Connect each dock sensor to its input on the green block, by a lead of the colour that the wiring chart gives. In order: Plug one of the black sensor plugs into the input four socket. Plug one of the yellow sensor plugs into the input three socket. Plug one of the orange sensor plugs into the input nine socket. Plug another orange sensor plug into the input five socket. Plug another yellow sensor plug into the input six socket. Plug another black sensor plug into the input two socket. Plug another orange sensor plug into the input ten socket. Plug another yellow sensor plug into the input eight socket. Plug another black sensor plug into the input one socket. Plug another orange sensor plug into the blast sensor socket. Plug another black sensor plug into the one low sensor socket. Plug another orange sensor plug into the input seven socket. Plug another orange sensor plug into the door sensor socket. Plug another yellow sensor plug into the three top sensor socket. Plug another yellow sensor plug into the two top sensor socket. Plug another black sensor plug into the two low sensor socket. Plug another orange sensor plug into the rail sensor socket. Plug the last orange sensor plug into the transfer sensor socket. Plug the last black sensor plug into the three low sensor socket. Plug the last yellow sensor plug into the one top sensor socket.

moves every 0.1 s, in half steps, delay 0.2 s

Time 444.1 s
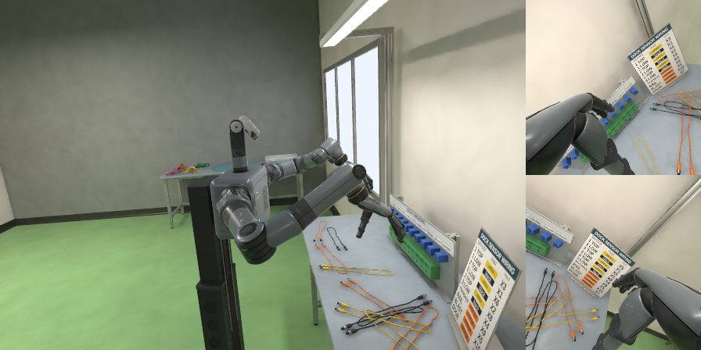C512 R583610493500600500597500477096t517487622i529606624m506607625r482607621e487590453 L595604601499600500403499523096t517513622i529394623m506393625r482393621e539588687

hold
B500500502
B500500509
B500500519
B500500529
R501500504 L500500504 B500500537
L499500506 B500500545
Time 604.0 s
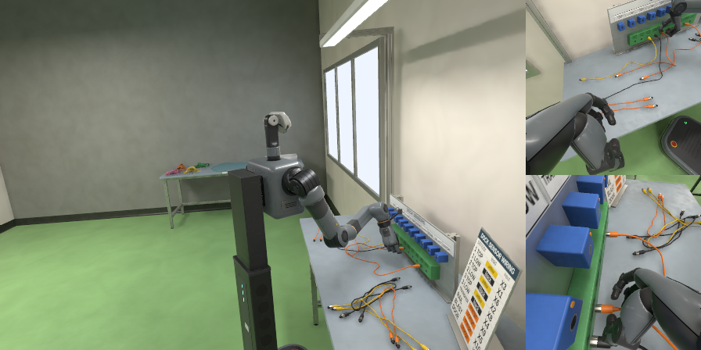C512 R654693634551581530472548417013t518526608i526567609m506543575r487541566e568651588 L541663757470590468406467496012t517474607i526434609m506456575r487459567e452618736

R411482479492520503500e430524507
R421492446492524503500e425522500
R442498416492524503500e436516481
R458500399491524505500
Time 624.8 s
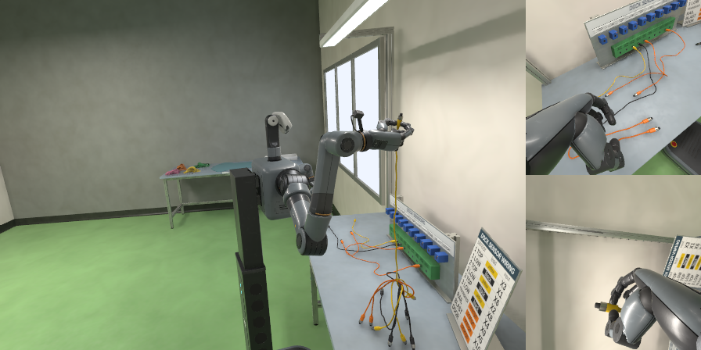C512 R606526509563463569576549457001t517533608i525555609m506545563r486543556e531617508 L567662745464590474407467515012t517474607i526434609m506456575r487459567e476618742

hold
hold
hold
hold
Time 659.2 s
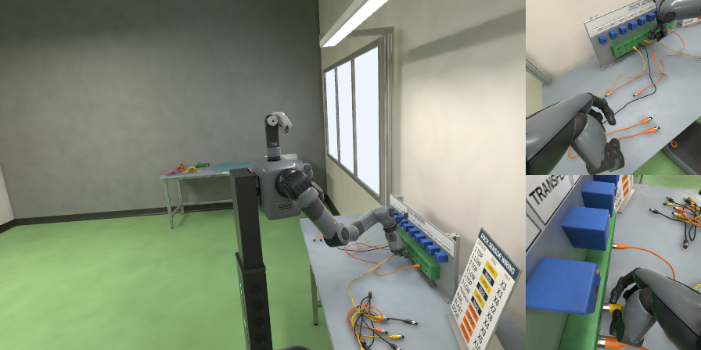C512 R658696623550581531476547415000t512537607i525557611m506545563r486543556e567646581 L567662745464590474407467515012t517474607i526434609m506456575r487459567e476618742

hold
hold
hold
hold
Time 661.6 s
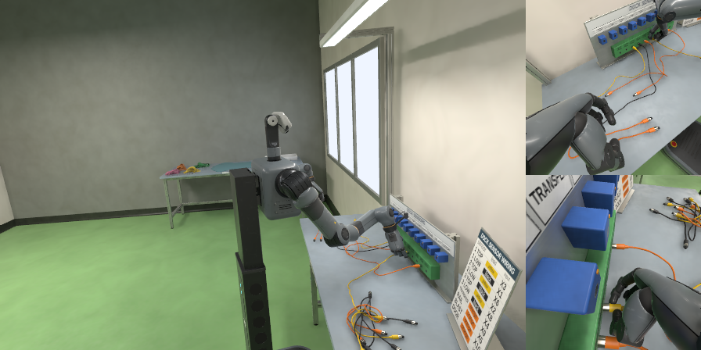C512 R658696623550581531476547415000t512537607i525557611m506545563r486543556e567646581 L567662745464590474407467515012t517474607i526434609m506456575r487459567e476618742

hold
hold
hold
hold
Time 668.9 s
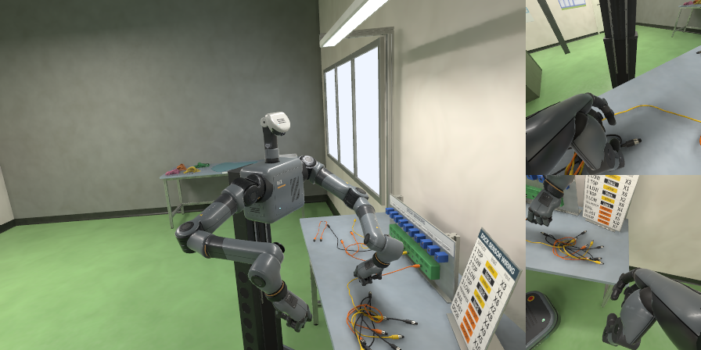C512 R506665470480591537591531472012t517526608i526566609m506544575r487541567e428608517 L593688556526589537596480480012t517474607i526434609m506456575r487459567e598618614

hold
hold
hold
L500518500500490500500
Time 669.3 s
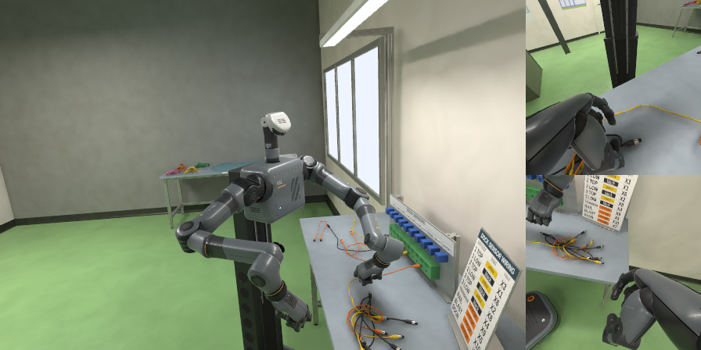C512 R506665470480591537590531471012t517526608i526566609m506544575r487541567e428608518 L594688556526589538596480481012t517474607i526434609m506456575r487459567e599618613

L504538499500482500500
L512548498500476500500
L516550495500476500500
L516548495499480498500
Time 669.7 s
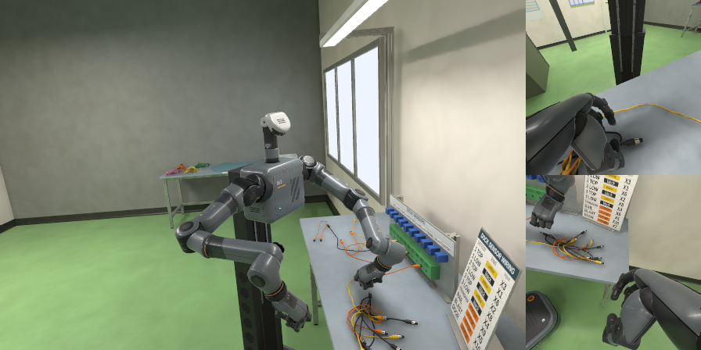C512 R506665470480591537591531471012t517526608i526566609m506544575r487541567e428608518 L594693556522589540597480489012t517474607i526434609m506456575r487459567e597619613

L513542494497488500500
L510524497497494500500
hold
hold
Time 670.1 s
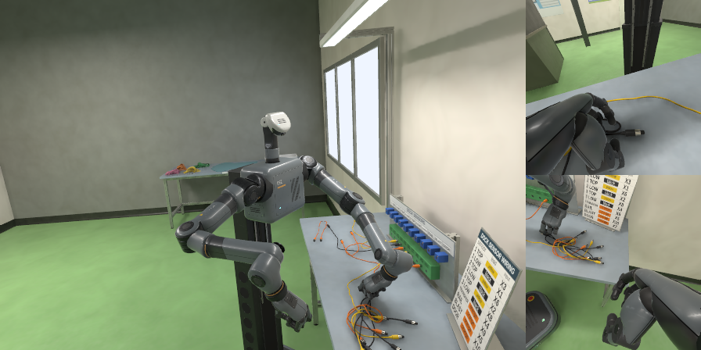C512 R506665470480591537591531471012t517526608i526566609m506544575r487541567e428608518 L597703555517589543598481502012t517474607i526434609m506456575r487459567e592622609

hold
L496516521500516500500
L494532538500530500500
L494538538500530500500
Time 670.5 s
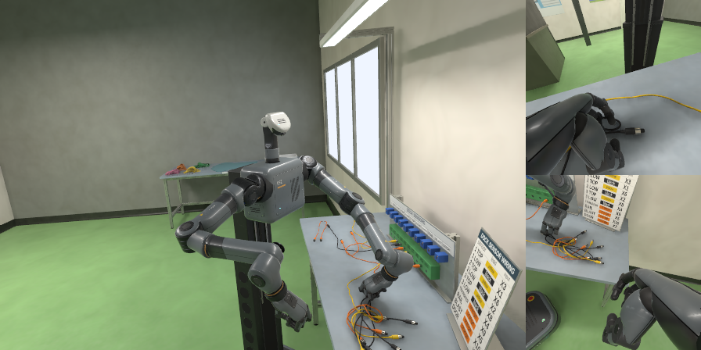C512 R506665470480591537591531471012t517526608i526566609m506544575r487541567e428608518 L597703555518589542598480501012t517474607i526434609m506456575r487459567e592622609

L497536528500522500500
L498534517500512500500
L499526506
L500514500502502499500
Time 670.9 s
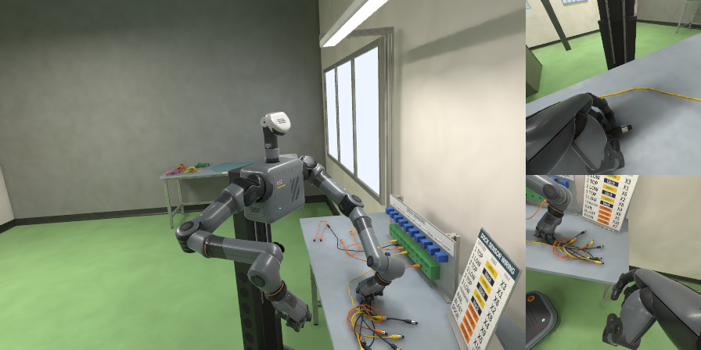C512 R506665470480591537591531471012t517526608i526566609m506544575r487541567e428608518 L597711563525589537596480482012t517474607i526434609m506456575r487459567e592626613

hold
Li500499501
hold
Li500498501
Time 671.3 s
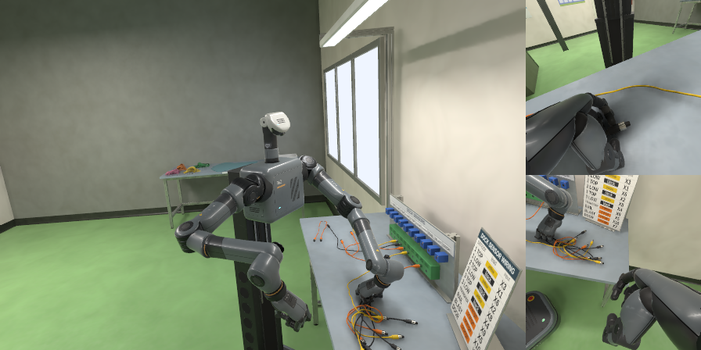C512 R506665470480591537591531471012t517526608i526566609m506544575r487541567e428608518 L596713563526589538596480481012t517474607i526435608m506456574r487459567e590626612

Lm500500501r500501500
hold
Li500498502
Lr500500501
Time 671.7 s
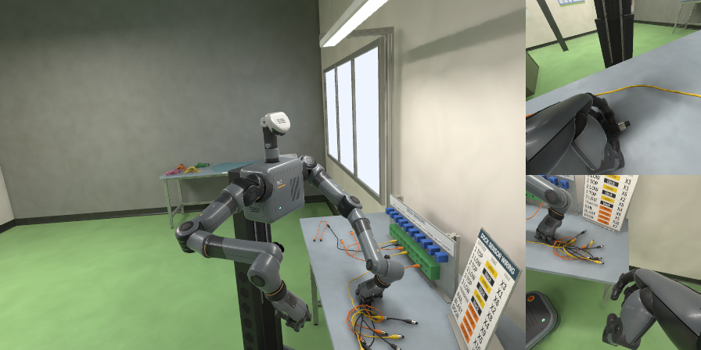C512 R506665470480591537591531471012t517526608i526566609m506544575r487541567e428608518 L596713563526589537596481481012t517474607i526435608m506456575r487460566e590626612

hold
hold
Li500497502m500499500
hold
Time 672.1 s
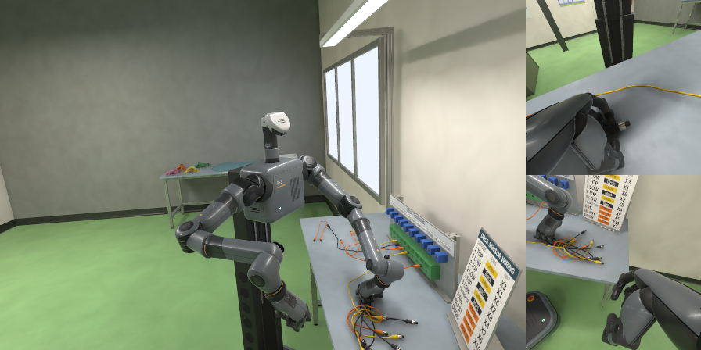C512 R506665470480591537591531471012t517526608i526566609m506544575r487541567e428608518 L596713563526589538596481480012t517474607i526435608m506457575r487460567e590626612

L500508500r500499500
hold
hold
Li500497503
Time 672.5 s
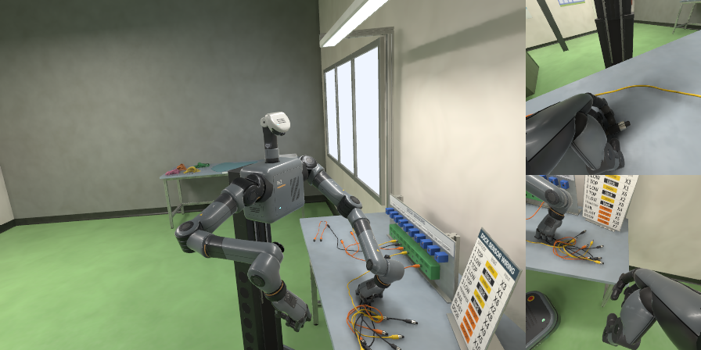C512 R506664470480591537591531471012t517526608i526566609m506544575r487541567e428608518 L596713563526589538596481481012t517474607i526434608m506456575r487460567e590626611

Lm500500501
hold
Li500496503
hold
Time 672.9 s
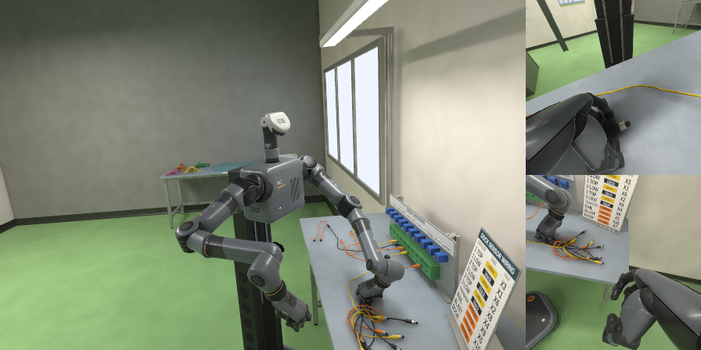C512 R506664470480591537591531471012t517526608i526566609m506544575r487541567e428608518 L596713563526589538596481481012t517474607i526435609m506456575r487459567e590626611

hold
hold
hold
Li501495502r500501500
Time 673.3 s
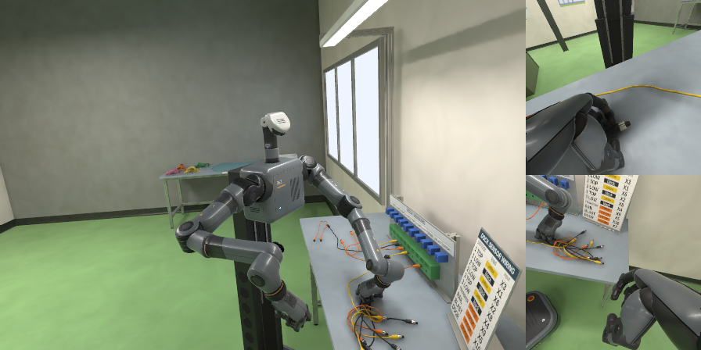C512 R506664470480591537591531471012t517526608i526566609m506544575r487541567e428608518 L596713563526589538596481480012t517474607i526435609m506456575r487459567e590626611

L500506500499498498500t500495500i500504501
L497502503499494498500i500504500
L497502503i500505500
L498504501t500498500i500505500r500499500
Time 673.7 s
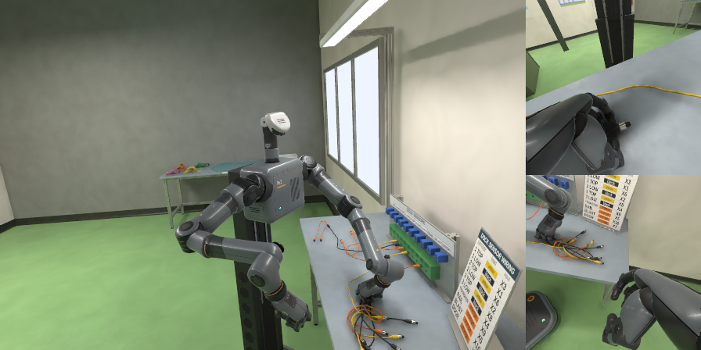C512 R506665470480591537591531471012t517526608i526566609m506544575r487541567e428608518 L596713563525589537596481481009t517472607i525436609m506456575r487460567e590626612

Li500505500
Lt500498500i500505500
Lt500502500i500501500
Lt500496498i499505497m500500499r500500499
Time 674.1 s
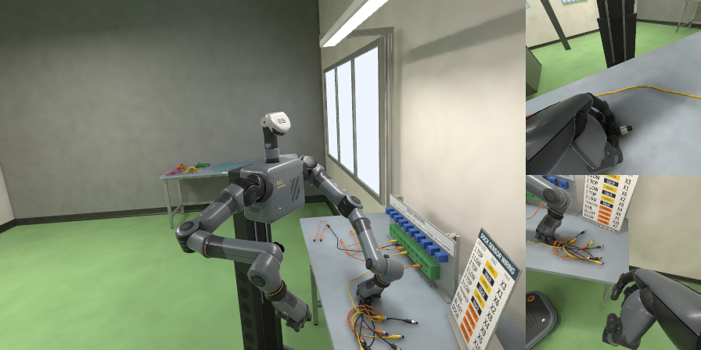C512 R506664470480591537591531471012t517526608i526566609m506544575r487541567e428608518 L596713563525589538597480483003t517469608i525442609m506456575r487460567e591627613

Lt501490496i499509495m500500497r500500497
Lt502487494i499512493
L501490502500498500500m500500497r500500497
L503466500497496500500t502488495m500500497r500500497
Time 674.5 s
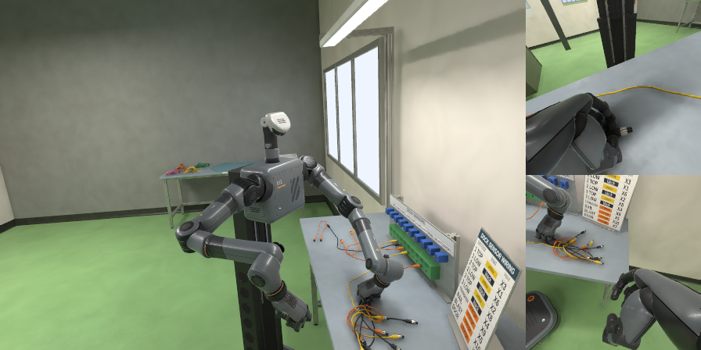C512 R506665470480591537591531471012t517526608i526566609m506544575r487541567e428608518 L596713563525589538597480483001t517468607i525445608m506456573r487459565e591627613

L503440497497486497500t502489496i499510494m500500497r500500497e543482535
L502420496501468494500t502491497i499509496m500500497r500500497e546474535
L501414492506452495500t503490496i499510494m500500497r500500497
L503422487513442497500t503489495i499511493m500500497
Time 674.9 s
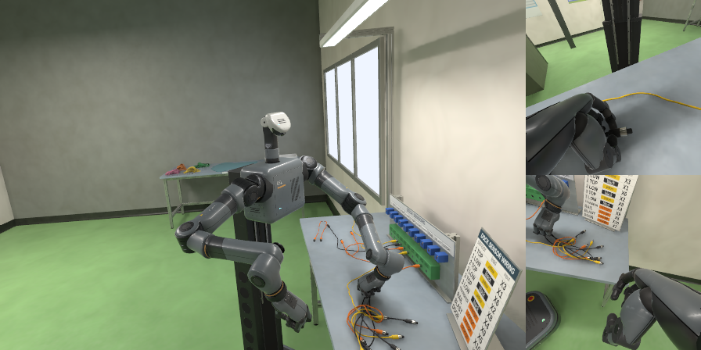C512 R506665470480591537590532471012t517526608i526566609m506544575r487541567e428608518 L596704562524589538597478491000t516467607i525444609m506456570r487459561e596625618

L503430485517438499500t503488495i499512493m500500497r500499498
L505432483521438501500m500500497
L506432482522438502500r500499499
L507430484525438506500
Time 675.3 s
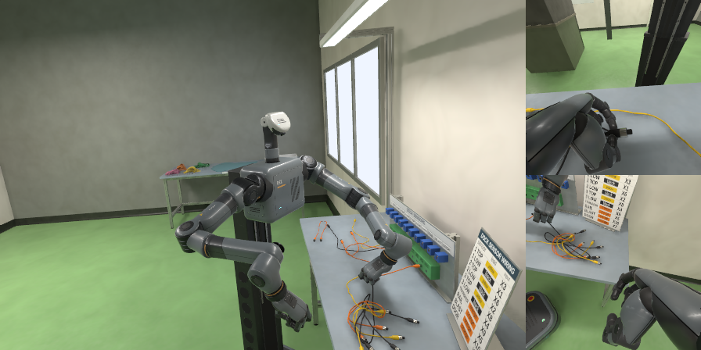C512 R506665470480591537591531471012t517526608i526566609m506544575r487541567e428608518 L596687560506584554592474530000t515467607i525445609m506456566r487459558e602621622

L506426485526440510500m500499499r500499499
L507424484524442514500
L511422481524442517500e519478511
L512420477522442521500
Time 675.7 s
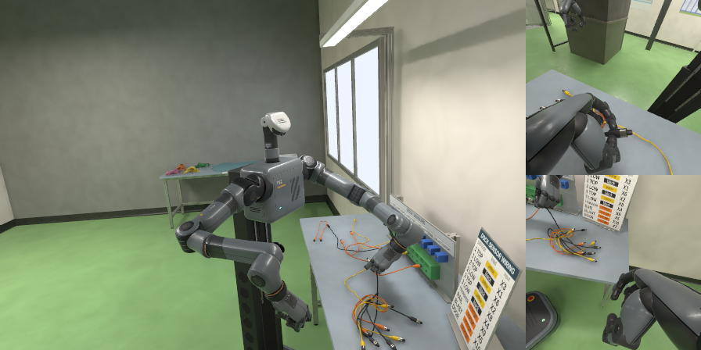C512 R506665470480591537591531471012t517526608i526566609m506544575r487541567e428608518 L596671556474572564572470563000t515467607i525445609m506455564r486458557e605617623

L514414476520442525500
L517410476520444528500
L522404477518446532500
L525396477515446534500
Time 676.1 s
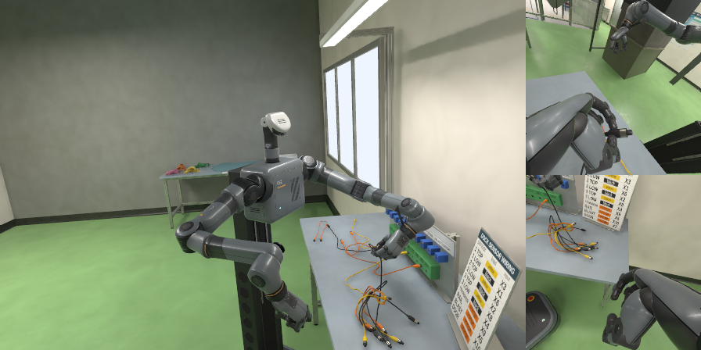C512 R506665470480591537591531471012t517526608i526566609m506544575r487541567e428608518 L598652551437555555544467583000t515467607i525445609m506455564r486457557e609613626

L527388479513448536500e520484538
L525380483512452537500e519482543
L524372488509456534500
L519370492507462531500
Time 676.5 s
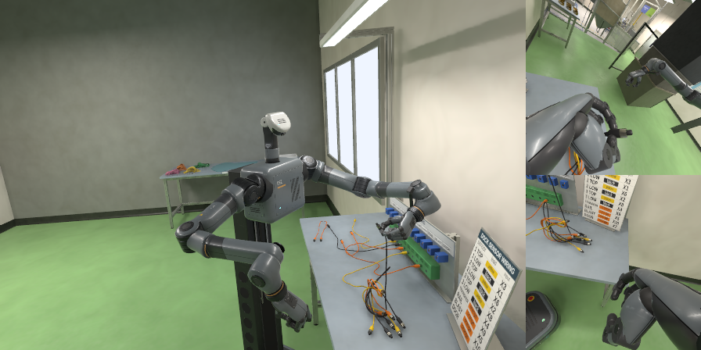C512 R506665470480591537591532471012t517526608i526566609m506544575r487541567e428608518 L602628545409530530518465592000t515467607i525445609m506455564r486457557e612610633

L515368496504466527500
L509368498503470523500
L506366501503472520500e516462539
L504366502501472517500
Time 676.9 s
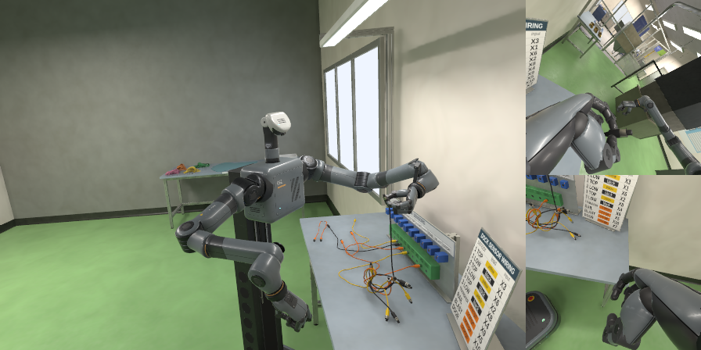C512 R506665470480591537591532471012t517526608i526566609m506544575r487541567e428608518 L606599542400509503500462593000t515467607i525445609m506455564r486457557e616606642

L503372503500474513500
L501384502499478508500
L500402500498480507500
L500420500498482504500
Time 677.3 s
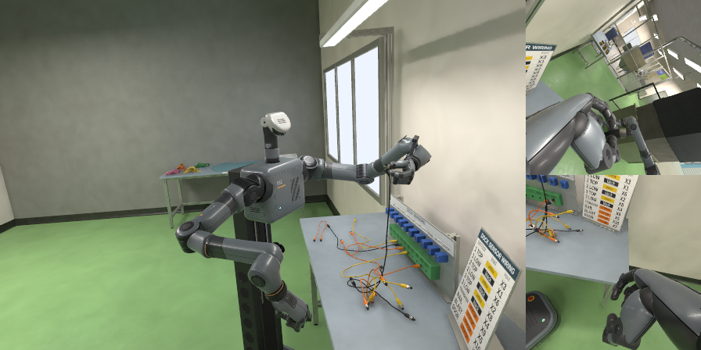C512 R506665470480591537591531471012t517526608i526566609m506544575r487541567e428608518 L607570541401498484486461591000t515467607i525445609m506455564r486457557e619598649

L500434500497486503500
L501436502497486503500e503470510
L501438502497486503500e503466513
L500436503496486501500
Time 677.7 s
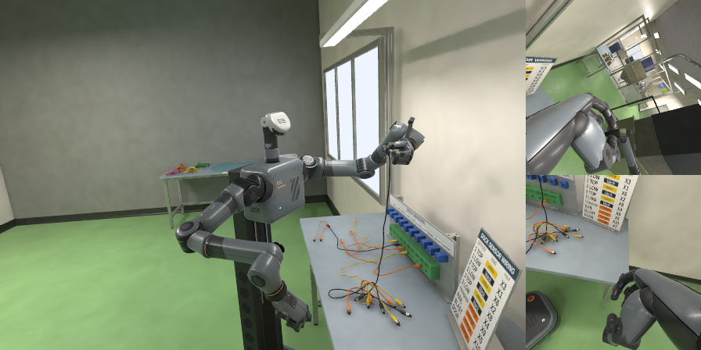C512 R506665470480591537591531471012t517526608i526566609m506544575r487541567e428608518 L608553541404495472476462589000t515467607i525445609m506455564r486457557e620591651

L498436501496488501500
L498436501496488501500
L498436504496486501500
L498438507494486502500
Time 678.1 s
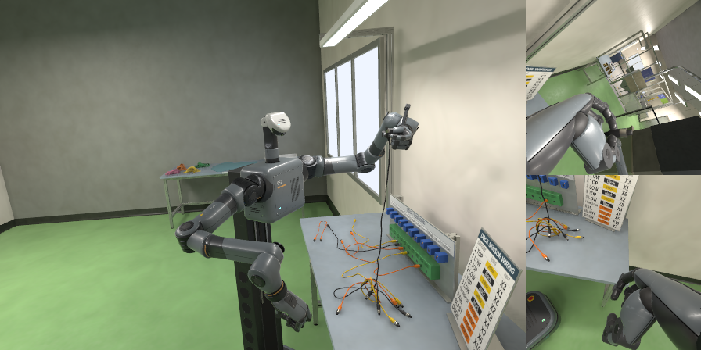C512 R506665470480591537591531471012t517526608i526566609m506544575r487541567e428608518 L608539541408493463467464587000t515467607i525445609m506455564r486457557e620584653

L498450507494490502500
L498472504
Lt505488494i499512492
hold
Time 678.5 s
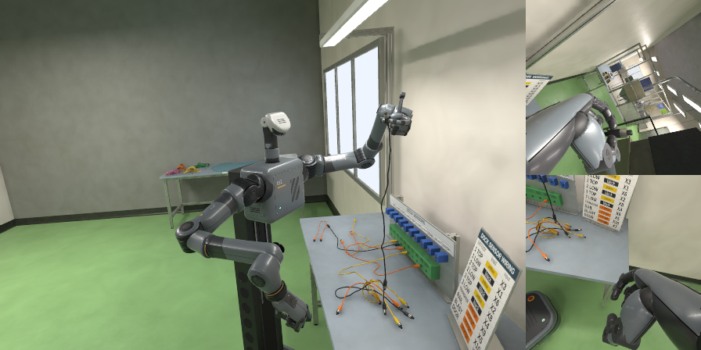C512 R506665470480591537591531471012t517526608i526566609m506544575r487541567e428608518 L608527541411491455460467585000t515467607i525445609m506455564r486457557e620578655

hold
hold
hold
L497500503
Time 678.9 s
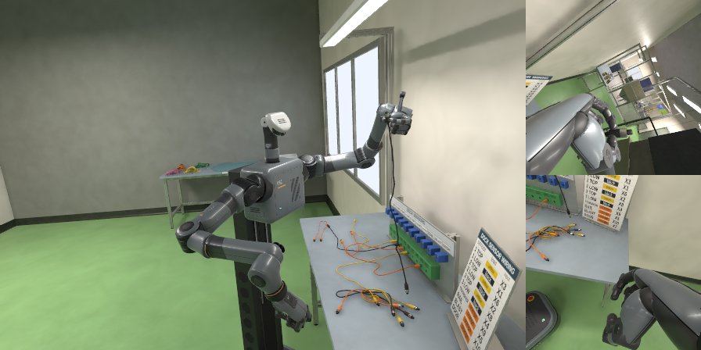C512 R506665470480591537590532471012t517526608i526566609m506544575r487541567e428608518 L608527541411491455460466585000t515467607i525445609m506455564r486457557e620578654

hold
hold
hold
hold
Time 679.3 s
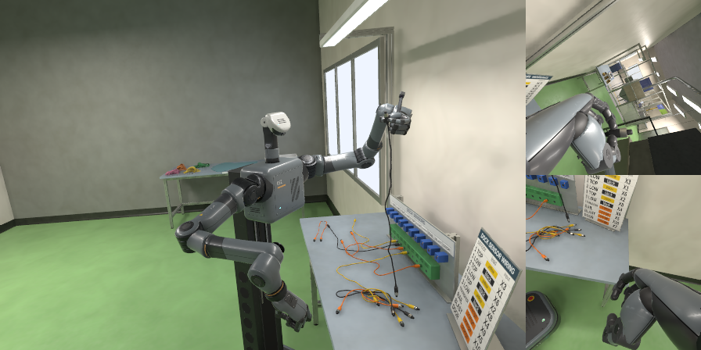C512 R506665470480591537591531471012t517526608i526566609m506544575r487541567e428608518 L607527541411491455460467586000t515467607i525445609m506455564r486457557e620578655

hold
hold
hold
hold
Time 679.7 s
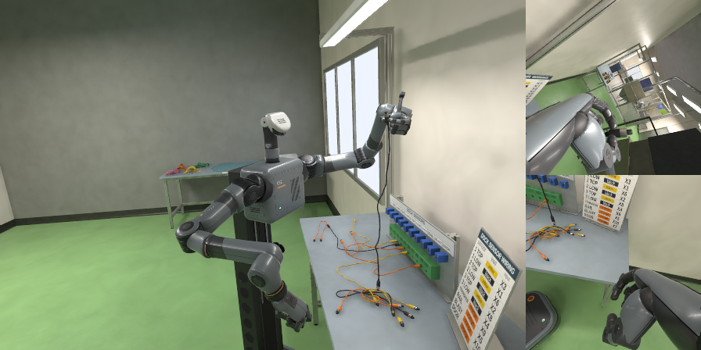C512 R506665470480591537591531471012t517526608i526566609m506544575r487541567e428608518 L608527541411491455460467586000t515467607i525445609m506455564r486457557e620578655

hold
hold
hold
hold
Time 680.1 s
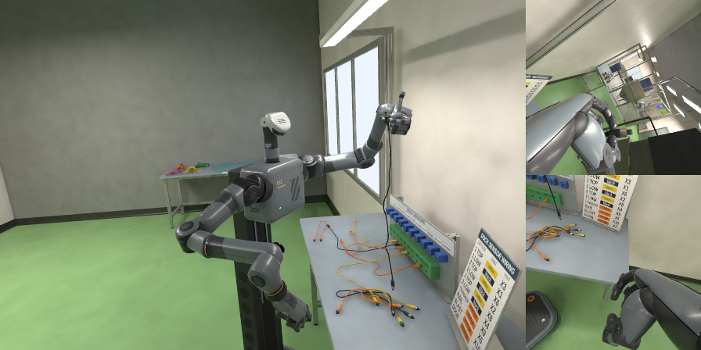C512 R506665470480591537591531471012t517526608i526566609m506544575r487541567e428608518 L608527541411491455460467586000t515467607i525445609m506455564r486457557e620578655

hold
hold
hold
hold
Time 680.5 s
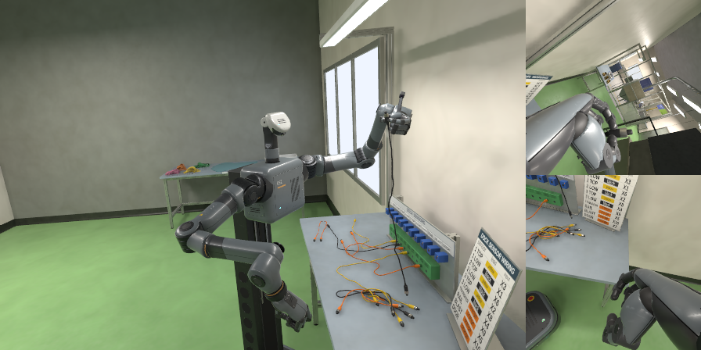C512 R506665470480591537591531471012t517526608i526566609m506544575r487541567e428608518 L608527541411491455460467586000t515467607i525445609m506455564r486457557e620578655

hold
hold
hold
hold
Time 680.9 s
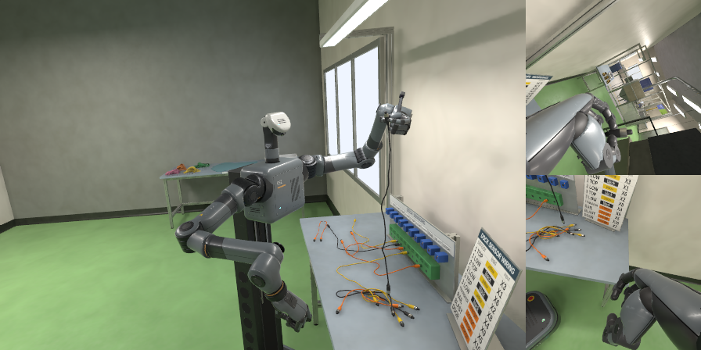C512 R506665470480591537591531471012t517526608i526566609m506544575r487541567e428608518 L608527541411491455460467586000t515467607i525445609m506455564r486457557e620578655

hold
hold
hold
hold
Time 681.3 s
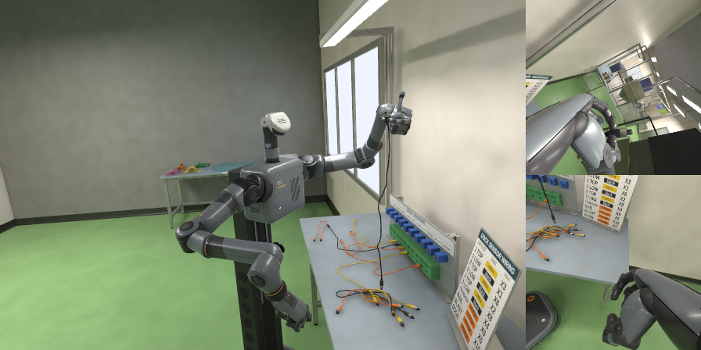C512 R506665470480591537591531471012t517526608i526566609m506544575r487541567e428608518 L608527541411491455460467586000t515467607i525445609m506455564r486457557e620578655

hold
hold
hold
hold
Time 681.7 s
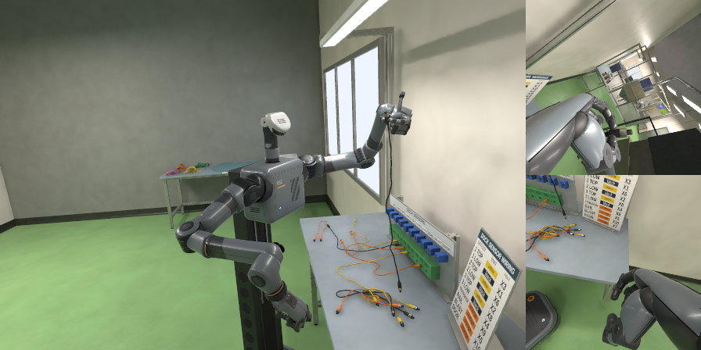C512 R506665470480591537591531471012t517526608i526566609m506544575r487541567e428608518 L608527541411491455460467586000t515467607i525445609m506455564r486457557e620578655

hold
hold
hold
hold
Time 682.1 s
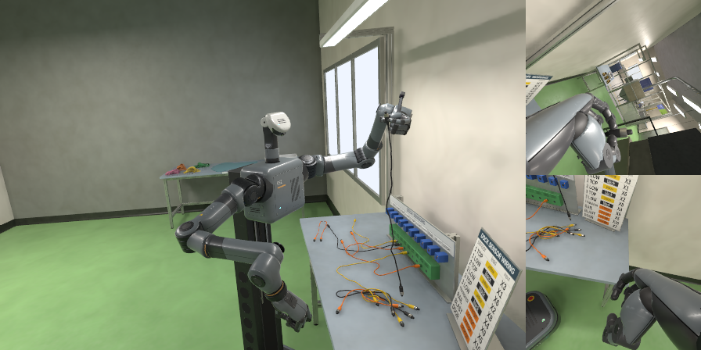C512 R506665470480591537591531471012t517526608i526566609m506544575r487541567e428608518 L608527541411491455460467586000t515467607i525445609m506455564r486457557e620578655

hold
hold
hold
hold
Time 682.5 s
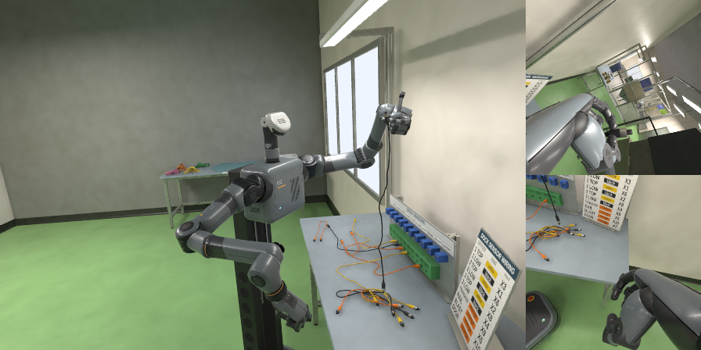C512 R506665470480591537591531471012t517526608i526566609m506544575r487541567e428608518 L608527541411491455460467586000t515467607i525445609m506455564r486457557e620578655

hold
hold
hold
hold
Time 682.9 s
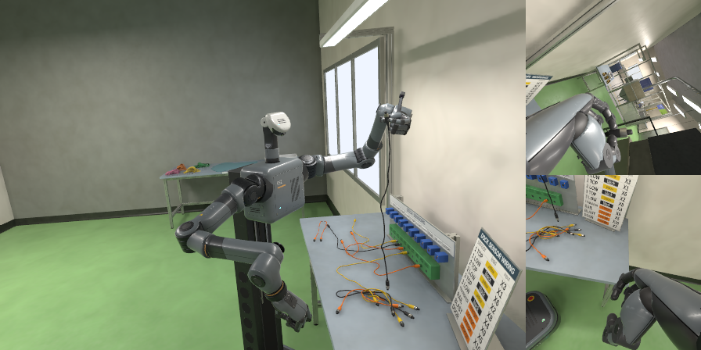C512 R506665470480591537591531471012t517526608i526566609m506544575r487541567e428608518 L608527541411491455460467586000t515467607i525445609m506455564r486457557e620578655

hold
hold
hold
hold
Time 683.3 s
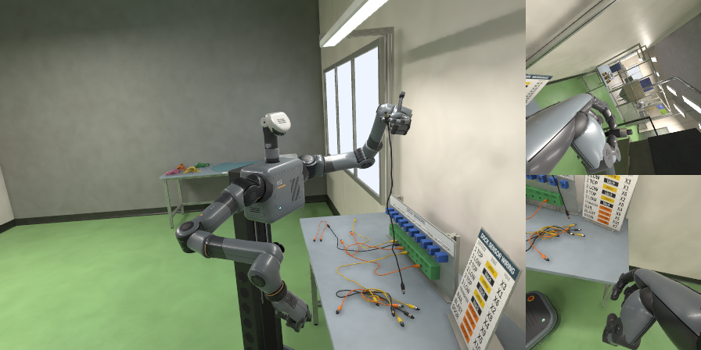C512 R506665470480591537591531471012t517526608i526566609m506544575r487541567e428608518 L608527541411491455460467586000t515467607i525445609m506455564r486457557e620578655

B500500506
B500500520
R501500502 B500500538
R505498504 L504500505 B500500553
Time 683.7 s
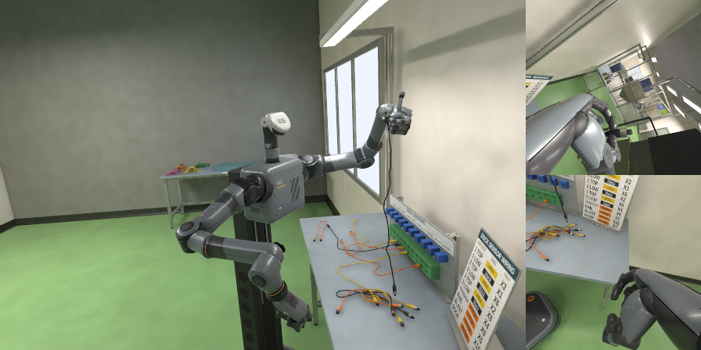C512 R508665470480591537591531472012t517526608i526566609m506544575r487541567e428608517 L608527542412491454460467585000t515467607i525445609m506455564r486457557e620578655

L506500508t505489495i499511492 B500500563
R505498504 L505500508t505493497i499508495 B500500568
Lt504495498i499506496 B500500569
B500500566
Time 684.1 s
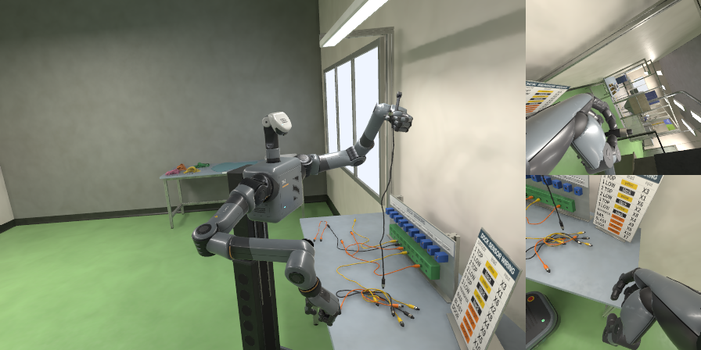C512 R533665474474591533594531487012t517526608i526566609m506544575r487541567e444608509 L620527562420491441446467577000t516467607i525445609m506455564r486457557e614578672

B500500559
B500500548
B500500534
R498500499 L499500496t502493497 B500500517
